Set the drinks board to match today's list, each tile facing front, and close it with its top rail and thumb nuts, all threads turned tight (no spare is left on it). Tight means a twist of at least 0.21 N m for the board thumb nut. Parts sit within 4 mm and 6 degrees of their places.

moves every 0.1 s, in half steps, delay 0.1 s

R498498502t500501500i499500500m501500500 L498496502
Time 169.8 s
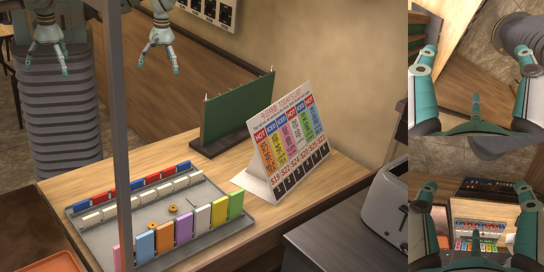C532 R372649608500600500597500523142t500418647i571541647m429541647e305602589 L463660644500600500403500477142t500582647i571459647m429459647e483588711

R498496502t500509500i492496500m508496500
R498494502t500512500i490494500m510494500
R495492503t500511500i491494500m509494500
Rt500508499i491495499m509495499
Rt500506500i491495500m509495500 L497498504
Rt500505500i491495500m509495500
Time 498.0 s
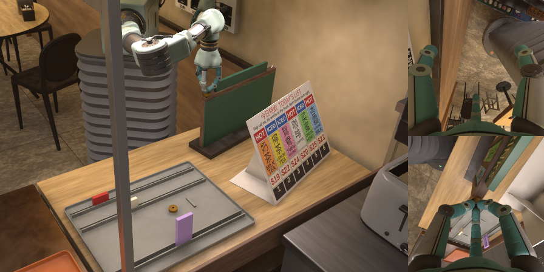C532 R506664606500600500577500436006t500489647i510506647m490506647e465613549 L506660745500600500490500401142t500582647i571459647m429459647e479572804

R498504500500380500500
R498512500500428500500
hold
Ri501500500m500501500
Rt500499500
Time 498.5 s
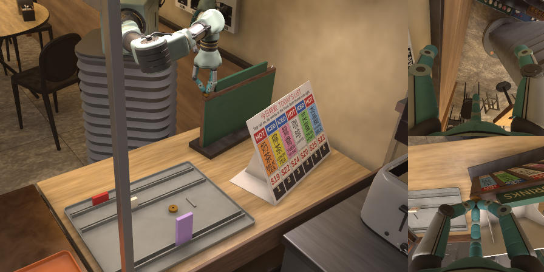C532 R506664606500600500600500503006t500489647i509506647m490505647e464612549 L506659745500600500490500401142t500582647i571459647m429459647e479572804

R498510500
Rt500499500m500501500
hold
R496510499500508500500i502499500
R496508499500546500500
R498508500500590500500m501502500
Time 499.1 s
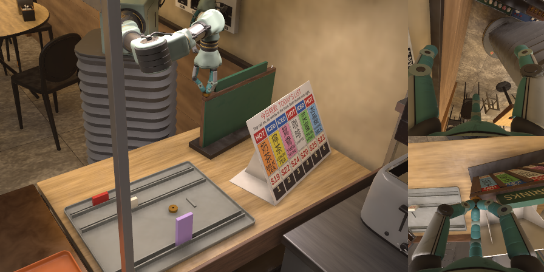C532 R506664606500600500600500506006t500489646i509506646m490505646e464612549 L506660745500600500490500401142t500582647i571459647m429459647e479572804

R498508500500626502500
R498508500500646500500
R498508502500654500500m500501501
R498508500500656500500i501500501
R498508500500656500500t500498501m499501501
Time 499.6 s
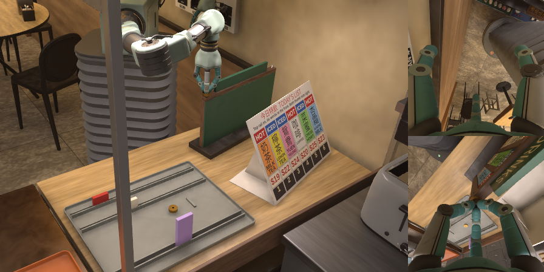C532 R506665606500600500578500438006t500489646i510505646m491506646e465614549 L506660745500600500490500401142t500582647i571459647m429459647e479572804

R498508500500658500500
R498508500500658500500
R498508500500658500500i500501501
R498508500500658500500
R498508500500658500500t500498502e506518501
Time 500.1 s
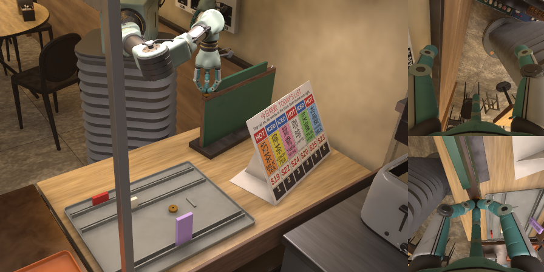C532 R506665606500600500499500400006t500489646i510505646m491506646e466617549 L506660745500600500490500401142t500582647i571459647m429459647e479572804

R498508500500658500500m498501502
R496508499500658500500
R496510499500658500500i500501501
R496510499500656500500m498500501
R496510499500656502500t500497501m497500501
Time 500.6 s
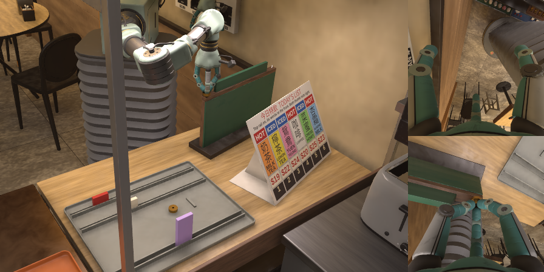C532 R506664606501600500410501457006t500489647i510505647m491506647e467620549 L506660745500600500490500401142t500582647i571459647m429459647e479573804

R496510499500656502500i500502501
R496510499500658502500
R496508499500650500500
R496502499500614500500i500503501
R496496499500566500500t500493501i504505501m493502501
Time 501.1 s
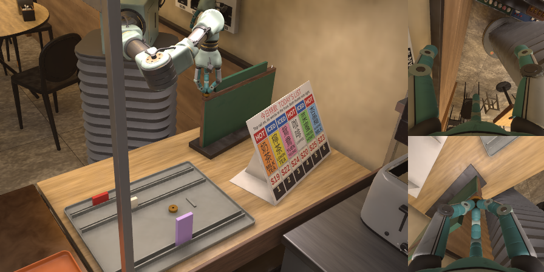C532 R506664606500600499411501545006t500489647i510505647m491506646e469625550 L506660745500600500490500401142t500582647i571459647m429459647e479573804

R496494499502510502500t500483501i513511501m485508501
R498494500500468502500t500477500i519514500m479511500
R498496502500442500500t500487499i519512499m482510499
R498496502500430500500t500497499i507503499m494504499
R496498501500426500500t500503500i500498500m502500500
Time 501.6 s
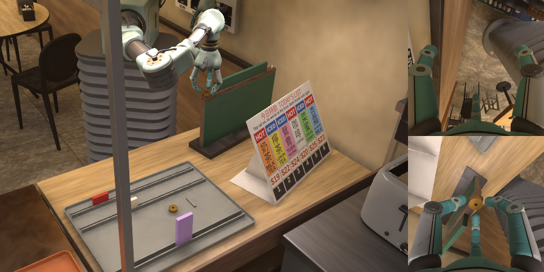C532 R506664606500600499423500564045t500468647i525517647m473514647e469625550 L506660745500600500490500401142t500582647i571459647m429459647e479573804

R496496501500424500500t500503500i496496500
R496498499500424500500
R498498500500424498500m502499500
R498498500500424500500
R498498502500422500500
